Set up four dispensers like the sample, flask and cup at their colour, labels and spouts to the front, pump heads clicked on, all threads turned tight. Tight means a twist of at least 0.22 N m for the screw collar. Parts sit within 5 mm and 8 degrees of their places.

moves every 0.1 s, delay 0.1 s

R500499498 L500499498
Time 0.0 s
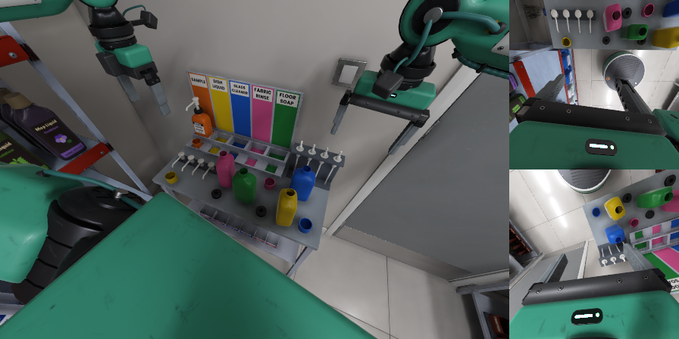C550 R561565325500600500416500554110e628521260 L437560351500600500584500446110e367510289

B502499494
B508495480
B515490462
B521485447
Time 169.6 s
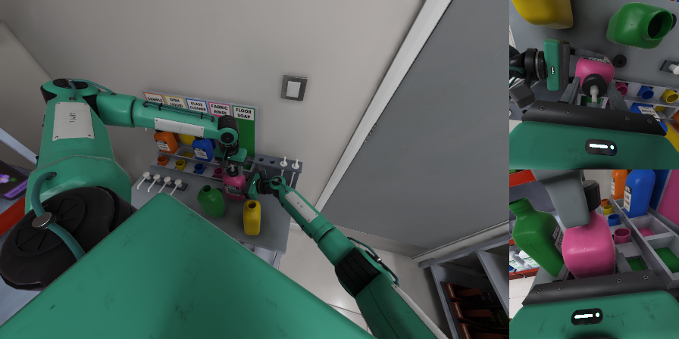C550 R476663366408529527528501596062e569627270 L480643364499600500402499519053e394558348

L500498499500446500500
L500499499500446500500e500501501
L501499498500446500500
L501499499500445500500
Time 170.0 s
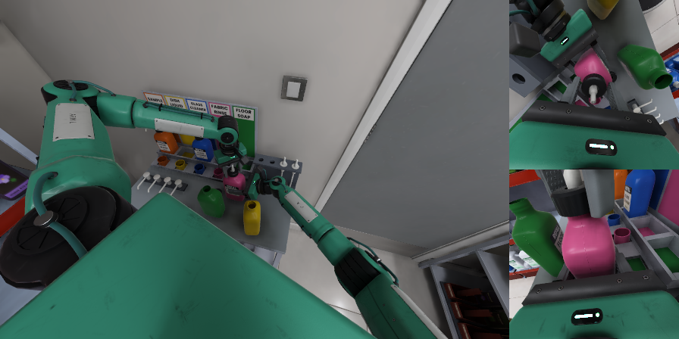C550 R476664366408529527528501596062e569627270 L480643364499600500417499445053e394558348

L500499498500446500500e500501501
L500499499500446500500
L501498499501446500500
L500499499500446500500e501501501
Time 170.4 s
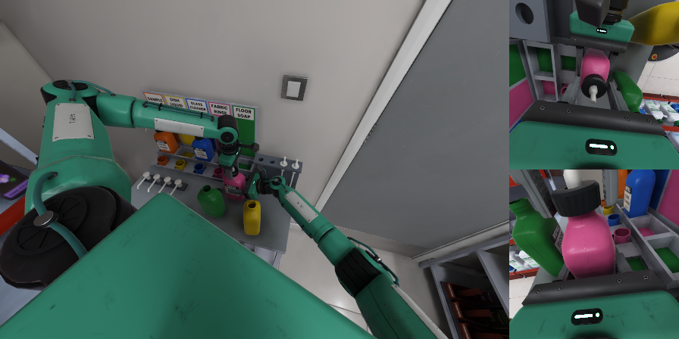C550 R476663366408529527528501596062e570627270 L480643364500600499480499402053e394558348

L500499498500446500500
L500498498500446500500
L500499498500446500500
L500499499500446500500e501500501
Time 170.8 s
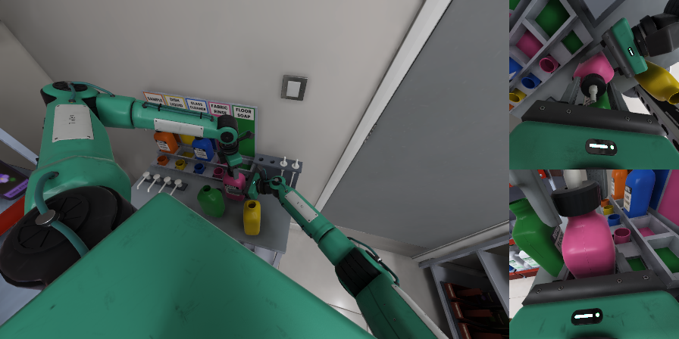C550 R476663366408529527528501596062e570627270 L480642364500600500554500416053e394559347

L500499499500446500500
L501498499500445500500
L501499498500445500500
L500499498500446500500e501500501
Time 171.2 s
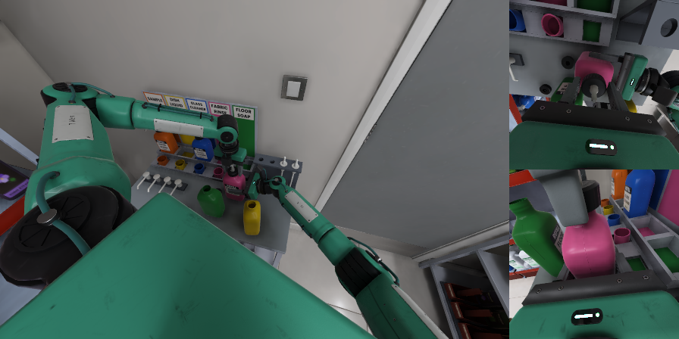C550 R476663366408529527528501596062e570627270 L480642364500600500598500479053e393559347

L500499499500446500500
L501499499500446500500
L500499498500449500500
L500498499501468500500
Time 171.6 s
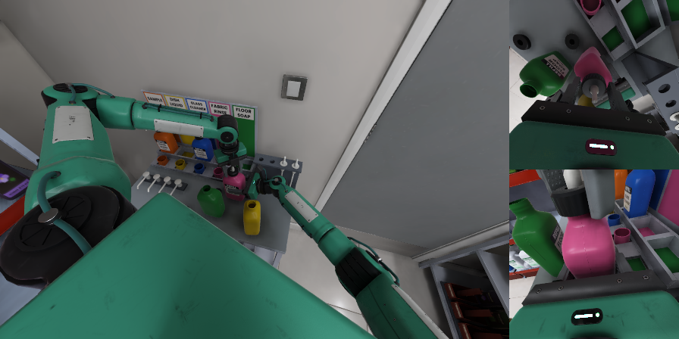C550 R476663366408529527528501596062e570627270 L480642364500600499589500545053e393560347

L500499498500487500500
hold
hold
L501499499501501500487
